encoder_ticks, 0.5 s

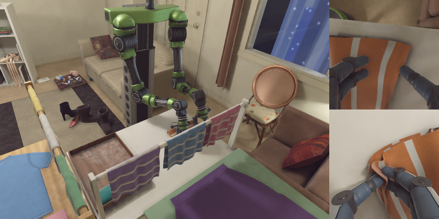R joints -16 15 93 -18 -77 -147, 584 -81 23, -8 3 -100, -95 29 8, 0, tips 0 -8 146, 12 5 147, -12 5 147. L joints -19 16 94 -13 -76 -162, 586 89 39, -7 0 -100, 100 0 -7, 47, tips 0 32 145, 12 -32 147, -12 -31 147. Torso joints 551. Base. Camera 1311 -816 1004, -63 50 -59, 60 80 5
1860,2217,3104,1846,1169,373,0,0,-8,146,12,5,147,-12,5,147,1833,2229,3123,1905,1182,204,47,0,32,145,12,-32,147,-12,-31,147,551,0,0,2048

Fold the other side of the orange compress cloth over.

1861,2217,3104,1846,1169,373,0,0,7,138,12,-7,142,-12,-7,141,1835,2235,3117,1907,1180,203,50,0,34,145,12,-32,147,-12,-32,147,551,0,0,2048
